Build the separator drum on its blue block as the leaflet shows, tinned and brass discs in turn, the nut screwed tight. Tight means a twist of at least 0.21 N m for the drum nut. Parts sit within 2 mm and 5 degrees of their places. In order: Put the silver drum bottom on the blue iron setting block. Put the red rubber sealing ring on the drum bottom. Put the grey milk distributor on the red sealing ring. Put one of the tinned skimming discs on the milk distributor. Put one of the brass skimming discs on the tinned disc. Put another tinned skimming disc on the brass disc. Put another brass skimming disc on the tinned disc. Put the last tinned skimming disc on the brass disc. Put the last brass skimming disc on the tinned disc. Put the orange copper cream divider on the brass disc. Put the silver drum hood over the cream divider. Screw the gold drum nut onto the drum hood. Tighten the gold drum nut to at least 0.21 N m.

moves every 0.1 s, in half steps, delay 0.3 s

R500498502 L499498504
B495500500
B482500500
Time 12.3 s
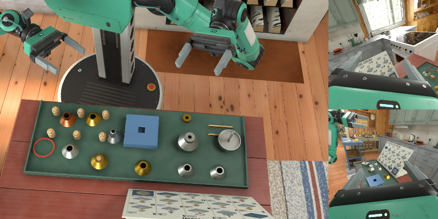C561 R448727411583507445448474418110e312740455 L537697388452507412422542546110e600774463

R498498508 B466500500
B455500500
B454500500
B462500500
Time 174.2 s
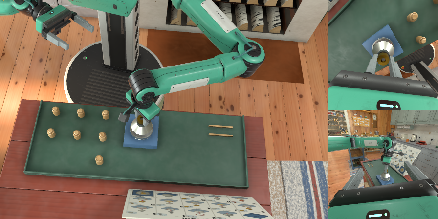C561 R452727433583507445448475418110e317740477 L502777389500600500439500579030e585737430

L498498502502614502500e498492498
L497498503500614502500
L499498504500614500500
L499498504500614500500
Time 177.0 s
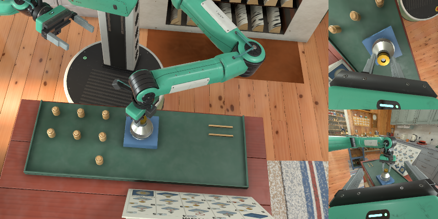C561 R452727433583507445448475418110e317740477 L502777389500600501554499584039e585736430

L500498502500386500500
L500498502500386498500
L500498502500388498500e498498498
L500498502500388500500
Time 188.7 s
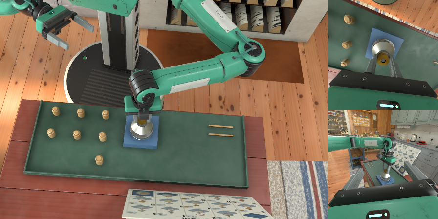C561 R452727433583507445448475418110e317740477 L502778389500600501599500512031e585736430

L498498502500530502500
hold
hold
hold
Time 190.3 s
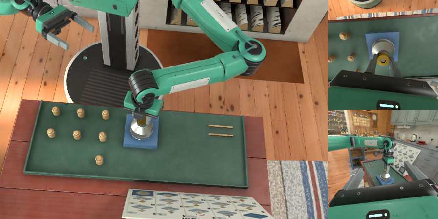C561 R452727433583507445448475418110e316740477 L502778389500600501595500469031e585735430

hold
L499498504500506500500
L498498502500520500500
L498498502500536500500
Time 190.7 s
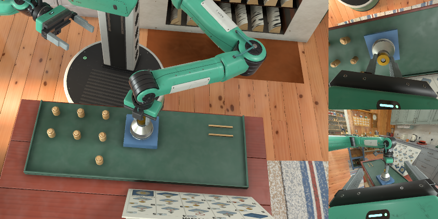C561 R452727433583507445448475418110e316740477 L502778389499600501592501460031e585735431

L498498502500528500500
L499498504500512500500
hold
hold
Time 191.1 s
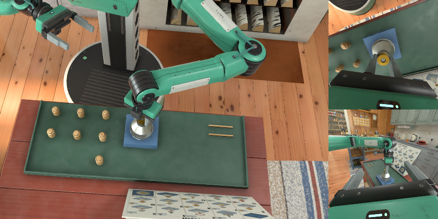C561 R452727433583507445448475418110e316740477 L502778389500600501584501446031e585735430

L499498504500500500519
hold
hold
hold
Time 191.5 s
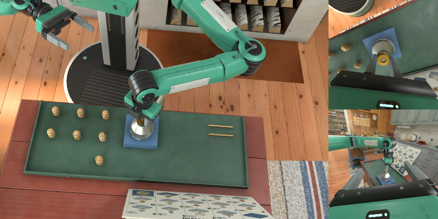C561 R452727433583507445448475418110e316740477 L502778389500600501583500444031e585735430

L500490502500500500506
L500476502
L501454515500500500514
L505432532
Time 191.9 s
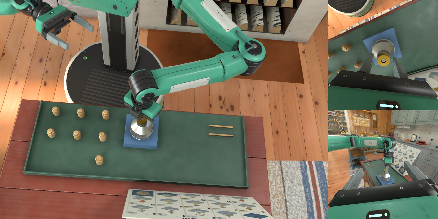C561 R452727433583507445448475418110e316740477 L502778390500600501583501444056e585735430

L509422553500500500515
L511430570
L511450570500500500505
L508470555
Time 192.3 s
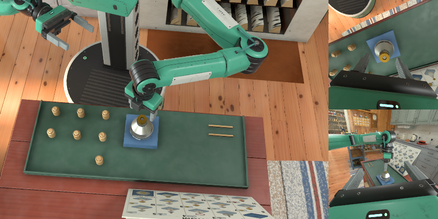C561 R452727433583507445448475418110e317740477 L503770392500600501583501444070e586732431

L505486534
L501494515
hold
hold
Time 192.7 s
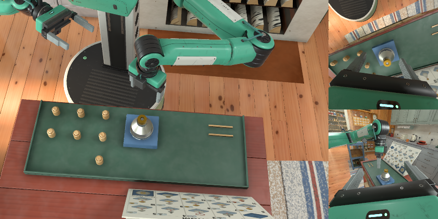C561 R452727433583507445448475418110e316740477 L505758406499600500583501444090e590728434

hold
hold
hold
hold
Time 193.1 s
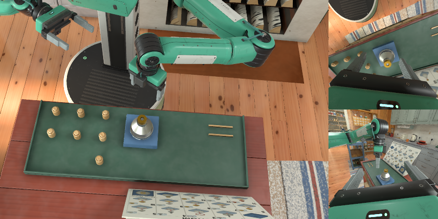C561 R452727433583507445448475418110e316740477 L505758407500600501583501444090e590728435

hold
hold
hold
hold
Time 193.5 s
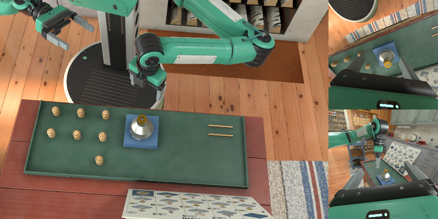C561 R452727433583507445448475418110e316740477 L505758407500600501583501444090e590728435

hold
hold
hold
hold
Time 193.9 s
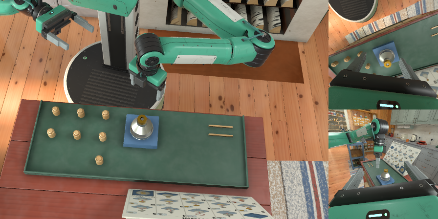C561 R452727433583507445448475418110e316740477 L505758407499600501583501444090e590728435

done
